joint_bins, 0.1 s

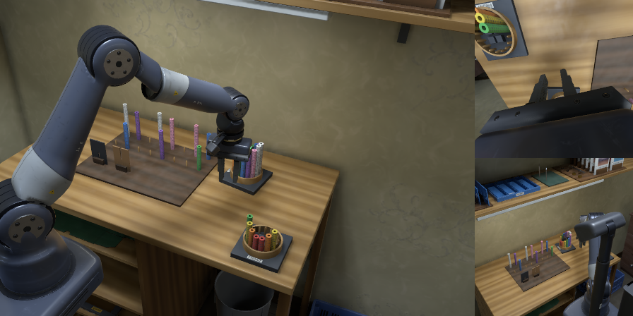R joints 33 42 74 0 64 -42, 491 -280 136, 1 0 -100, -15 99 0, 28. Torso joints 484. Base. Camera -399 -630 831, 78 29 -55, 38 -93 5

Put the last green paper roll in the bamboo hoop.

119 130 123 127 129 145 66 128 128 128 128
